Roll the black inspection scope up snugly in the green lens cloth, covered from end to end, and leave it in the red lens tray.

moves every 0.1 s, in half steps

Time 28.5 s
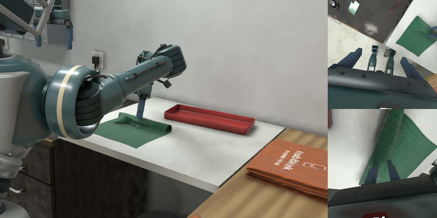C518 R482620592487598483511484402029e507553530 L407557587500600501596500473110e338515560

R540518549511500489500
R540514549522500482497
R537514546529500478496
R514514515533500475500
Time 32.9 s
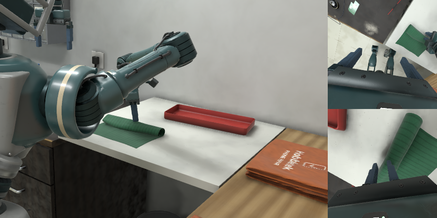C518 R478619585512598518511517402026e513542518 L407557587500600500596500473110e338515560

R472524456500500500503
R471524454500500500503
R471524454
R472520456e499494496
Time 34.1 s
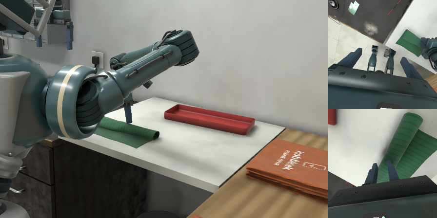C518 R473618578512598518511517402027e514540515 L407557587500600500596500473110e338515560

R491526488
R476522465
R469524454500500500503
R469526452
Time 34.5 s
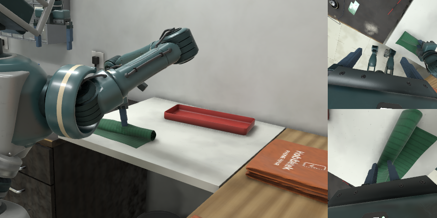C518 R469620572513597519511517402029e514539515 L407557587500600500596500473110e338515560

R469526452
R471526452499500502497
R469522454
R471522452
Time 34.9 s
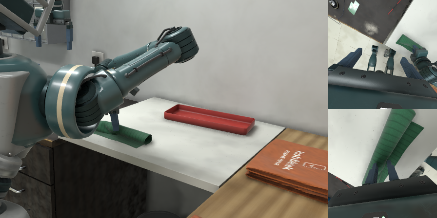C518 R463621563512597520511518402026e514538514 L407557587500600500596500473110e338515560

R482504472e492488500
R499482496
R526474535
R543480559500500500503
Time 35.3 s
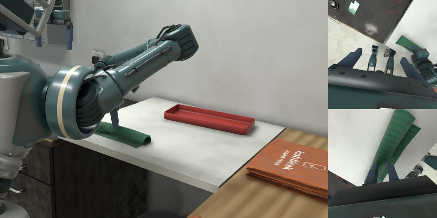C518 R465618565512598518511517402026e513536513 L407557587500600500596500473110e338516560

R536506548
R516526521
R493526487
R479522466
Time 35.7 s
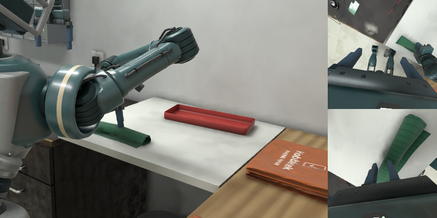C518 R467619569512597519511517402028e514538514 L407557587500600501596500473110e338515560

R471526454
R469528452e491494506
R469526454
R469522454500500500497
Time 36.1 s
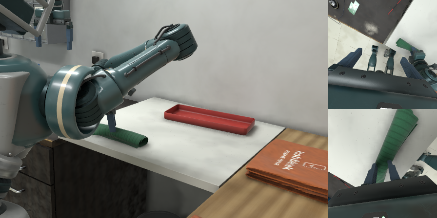C518 R460620559513597520511518402029e513536514 L407557587500600500596500473110e338515560

R465526447
R471524452
R482504472494500502500
R497482495495506503500
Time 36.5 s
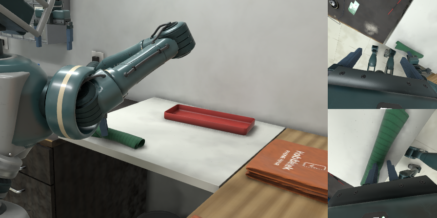C518 R455621552513597519511518402026e511535515 L407557587500600500596500473110e338516560

R511474518496534509500
R519476526500560515503e509496485
R515488519501548512500e506496490
R506496507502520506500
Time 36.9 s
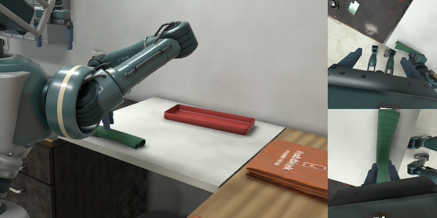C518 R458617556510598515480517403029e513534512 L407557587500600500596500473110e338515560

hold
hold
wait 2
R500502500499510502529
R500504500500524506500
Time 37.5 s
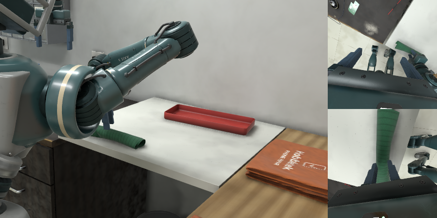C518 R458617556510598515477517404034e513534512 L407557587500600500596500473110e338515560

R500506500502538508500
R500510500503546510500
R501526502502534508500
R503542503
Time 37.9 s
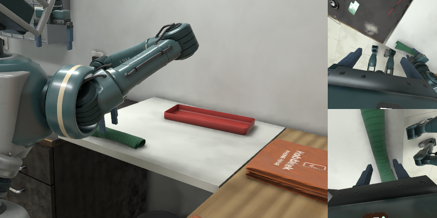C518 R458619556508599513451515414058e513536513 L407557587500600500596500473110e338515560

R503544505e496514516
R503534503500500500500
R501516502
hold
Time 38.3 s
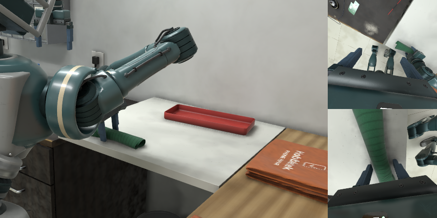C518 R459626557508599513450515415058e513538515 L407557587500600500596500473110e338516560

hold
hold
R500500500500500500466
hold
hold
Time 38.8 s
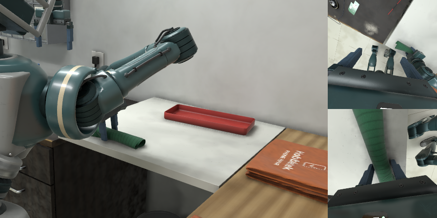C518 R459626557508599513450515415044e513538515 L407557587500600500596500473110e338516559

hold
hold
hold
R500490500
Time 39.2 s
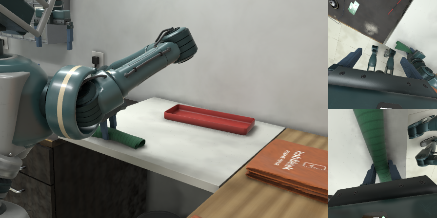C518 R459626557508599513450515415034e513538515 L407557587500600500596500473110e338516560

R500470500
R515452509
R541444522
R567452536
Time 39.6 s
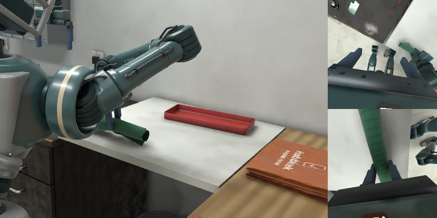C518 R464617560507599513450515415034e515537510 L407557587500600500596500473110e338516560

R585468546
R594482551e523514471
R597490555501500498500e523526479
R598494557503498497500e523536486
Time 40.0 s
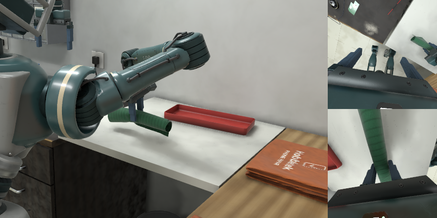C518 R483613571508599514450516415034e521540504 L407557587500600500596500473110e338515560

R599500554505496497500
R599500554507496496500
R597500555507496496500
R598502557507496496500
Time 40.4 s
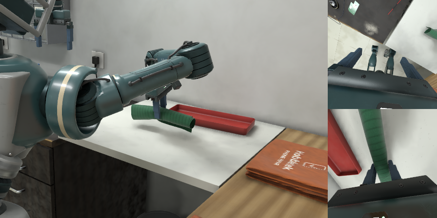C518 R501613581509598518453520414034e524546503 L407557587500600500596500473110e338515560

R598502557507496496500
R598502557507498496500
R598500557507498494500
R596500557507496494500e486512535
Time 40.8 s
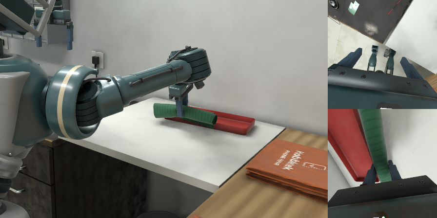C518 R525614595512597522455525414034e523550507 L407557587500600500596500473110e338515560

R595500555507496496500e482514542
R583500548505496497500
R564500537505498497500
R538498525
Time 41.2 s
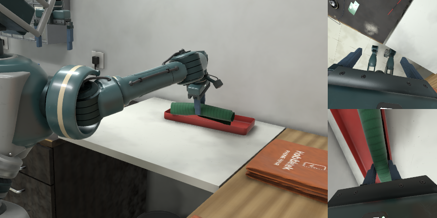C518 R539615603513596526458528414034e519554515 L407557587500600500596500473110e338515560

R516498512
hold
hold
hold
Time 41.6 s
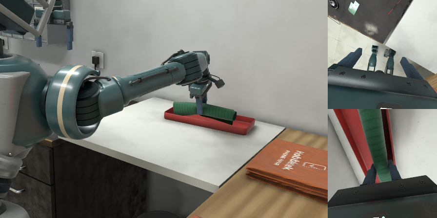C518 R541615605513596526458529414034e518555517 L407557587500600500596500473110e338515560

hold
hold
hold
hold
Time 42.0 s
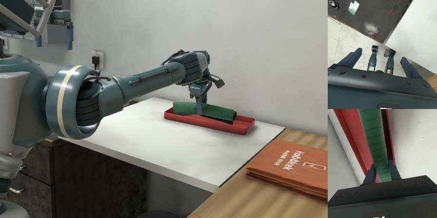C518 R541615605513596526458529414034e518555517 L407557587500600500596500473110e338515560

hold
hold
hold
hold
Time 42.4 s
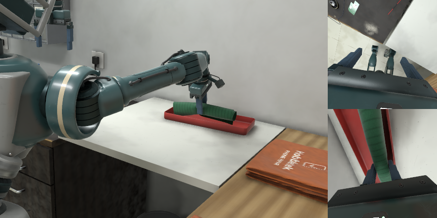C518 R541615605513596526458529414034e518555517 L407557587500600500596500473110e338515560

hold
hold
R502516501498500501500
R503532503495500503500
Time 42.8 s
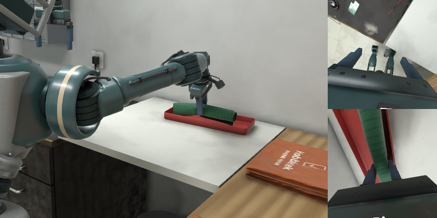C518 R542617605513596526458529414034e518555517 L407557587500600500596500473110e338515560

R506544509
R508542514498502501500
R508534516
R508522516
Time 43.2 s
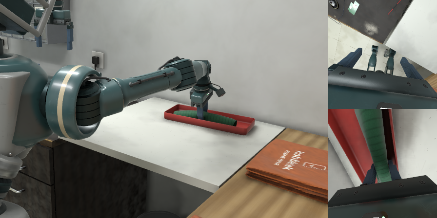C518 R543625608512596524457527414034e515561523 L407557587500600500596500473110e338515560

R506510509
R503504503
hold
hold
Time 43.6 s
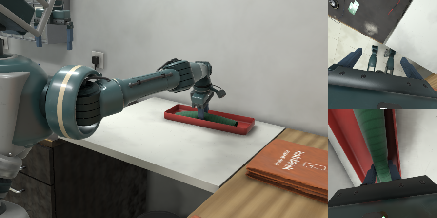C518 R544626608512596524457527414034e514562524 L407557587500600500596500473110e338515560

hold
R500500500500500500510
R500500500500500500508
hold
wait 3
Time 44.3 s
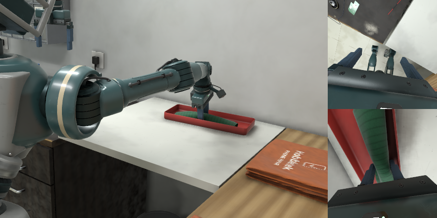C518 R544626608512596524457527414042e514562525 L407557587500600500596500473110e338515560

R499498498
R497484495
R496468493
R495454491499496498500
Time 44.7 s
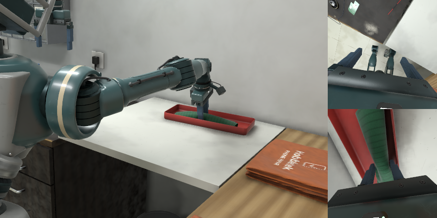C518 R543621607512596524457527414042e515560523 L407557587500600500596500473110e338515560

R498450492499486496500
R500464500497464488500
R507484511497442480500
R508498516496430476500
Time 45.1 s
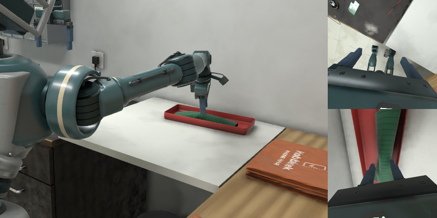C518 R544615608514595526487528405042e516557521 L407557587500600500596500473110e338515560

R508500516498432476500
R506500515497446482500
R506500509499462488500
R503500505500480494500
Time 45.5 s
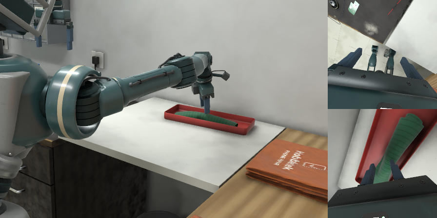C518 R545615611515594531524527407042e515559522 L407557587500600500596500473110e338515560

hold
R500500500499500498500
hold
hold
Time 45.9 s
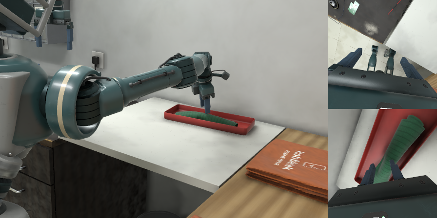C518 R545615611516594531525526407042e516559522 L407557587500600500596500473110e338515560

R500500500500500500487
hold
hold
hold
R500502500
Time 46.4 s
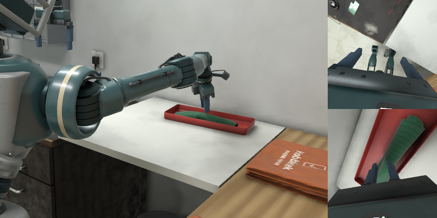C518 R545615611516594531526526407029e516559522 L407557587500600500596500473110e338515560

R501514504
R502524508
R502526508
R501518502499500502500
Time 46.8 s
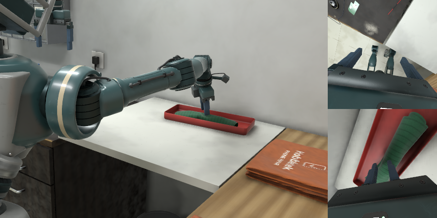C518 R546619612516594531525526407029e515561523 L407557587500600500596500473110e338515560

R494516487489500507500
R487518474480500510500
R483518467474500513500
R482518463474500513500
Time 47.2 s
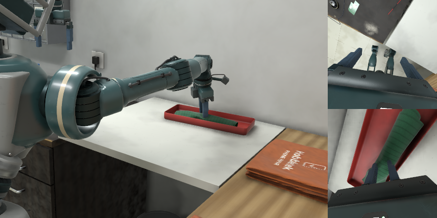C518 R544620608510597520524517404029e512562526 L407557587500600500596500473110e338515560

R482514463478500512500
R482512463484498508497
R489498476493500504490
R497482488501500498500
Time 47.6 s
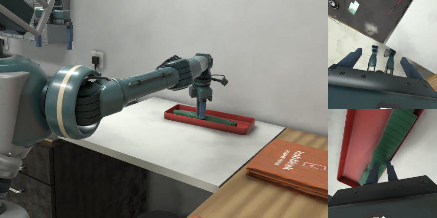C518 R540620601505599511524509403019e514561525 L407557587500600500596500473110e338516560

R501468496509500494509e520470468
R498462494513500493500e525468460
R497474497509500495500e516478473
R499492498504500499500
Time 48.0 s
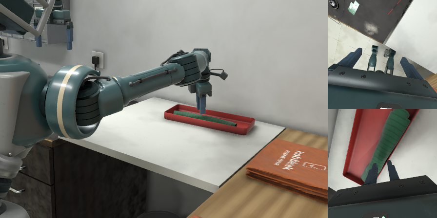C518 R540614600509598517524515404028e518555518 L407557587500600500596500473110e338515560

hold
R500500500
hold
hold
hold
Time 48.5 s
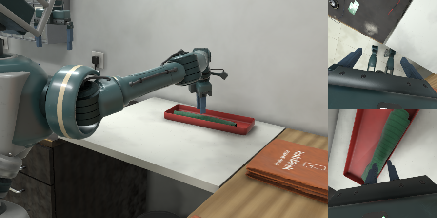C518 R540614601509598518524515404028e518555518 L407557587500600500596500473110e338515560

R496486493500500500517
R492470484
R486452473
R481442461
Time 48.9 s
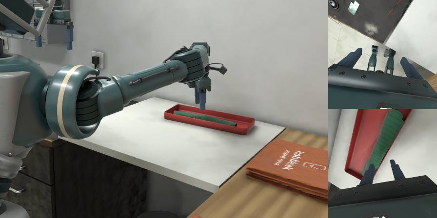C518 R538606597509598518524515404045e520552514 L407557587500600500596500473110e338515560

R473442445
R466450435
R465458429
R465464431
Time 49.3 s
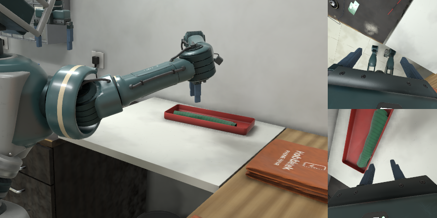C518 R531596583509598518524516404045e525548500 L407557587500600500596500473110e338515560

R471472444e513488447
R479480460e507492465
R489490480
hold
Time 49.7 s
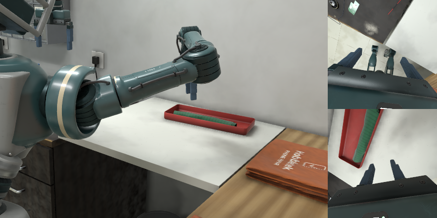C518 R528592576509598518524515404045e527546491 L407557587500600500596500473110e338515560

R500500500
hold
hold
hold
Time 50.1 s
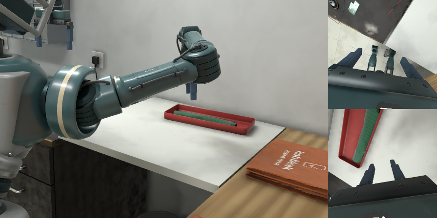C518 R528592576509598518524515404045e527546491 L407557587500600500596500473110e338515560

hold
hold
hold
hold
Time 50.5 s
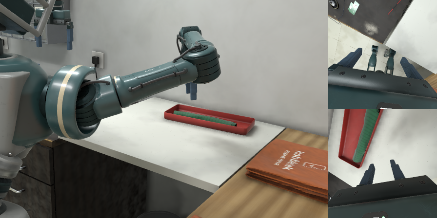C518 R528592576509598518524515404045e527546491 L407557587500600500596500473110e338515560

done
